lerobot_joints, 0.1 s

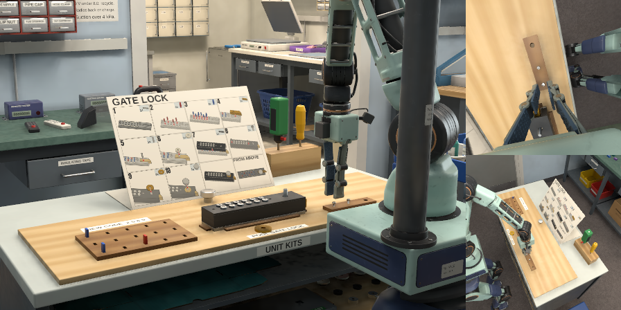R joints -29 21 -47 129 24 39 55, 379 -79 947, -1 0 -100, -100 0 1, 21. Torso joints 375. Base. Camera -841 912 1395, 84 -49 -23, -50 -86 0
{"j1.pos": -29.4, "j2.pos": 20.9, "j3.pos": -47.4, "j4.pos": 129.0, "j5.pos": 24.2, "j6.pos": 39.4, "j7.pos": 54.6, "grip.pos": 15, "t1.pos": 375.5, "forward.pos": 0.0, "left.pos": 0.0, "turn_left.pos": 0.0}

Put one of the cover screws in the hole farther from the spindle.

{"j1.pos": -28.2, "j2.pos": 22.1, "j3.pos": -46.1, "j4.pos": 129.2, "j5.pos": 25.7, "j6.pos": 38.3, "j7.pos": 53.3, "grip.pos": 15, "t1.pos": 375.4, "forward.pos": -0.1, "left.pos": 0.2, "turn_left.pos": 0.0}
